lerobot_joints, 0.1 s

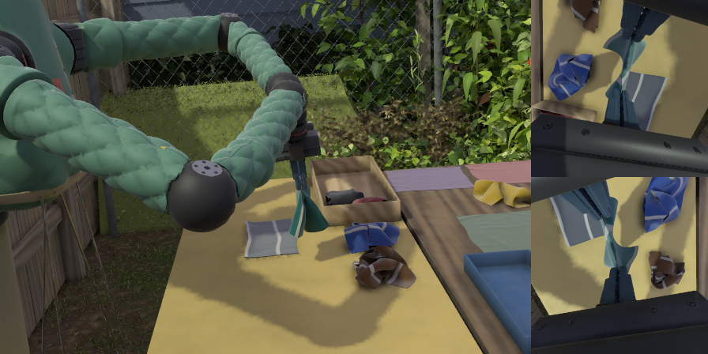R joints 66 30 -75 112 68 -90 -15, 686 30 204, 8 14 -99, 100 5 9, 3. L joints 90 46 -104 119 79 -68 -13, 678 123 204, 10 -13 -99, -99 -5 -9, 2. Torso joints 790. Base. Camera 711 -1588 679, -6 96 -27, 100 4 -8
{"right_j1.pos": 65.5, "right_j2.pos": 29.5, "right_j3.pos": -75.2, "right_j4.pos": 111.7, "right_j5.pos": 67.7, "right_j6.pos": -90.3, "right_j7.pos": -15.5, "right_grip.pos": 3, "left_j1.pos": 90.0, "left_j2.pos": 45.7, "left_j3.pos": -104.4, "left_j4.pos": 118.6, "left_j5.pos": 78.8, "left_j6.pos": -68.3, "left_j7.pos": -12.7, "left_grip.pos": 2, "t1.pos": 789.6, "forward.pos": 0.0, "left.pos": 0.0, "turn_left.pos": 0.0}

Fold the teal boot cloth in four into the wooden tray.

{"right_j1.pos": 65.7, "right_j2.pos": 29.6, "right_j3.pos": -75.1, "right_j4.pos": 111.8, "right_j5.pos": 67.9, "right_j6.pos": -90.5, "right_j7.pos": -15.5, "right_grip.pos": 5, "left_j1.pos": 90.8, "left_j2.pos": 45.6, "left_j3.pos": -105.0, "left_j4.pos": 118.6, "left_j5.pos": 79.4, "left_j6.pos": -68.3, "left_j7.pos": -12.7, "left_grip.pos": 0, "t1.pos": 785.6, "forward.pos": 0.0, "left.pos": 0.0, "turn_left.pos": 0.0}
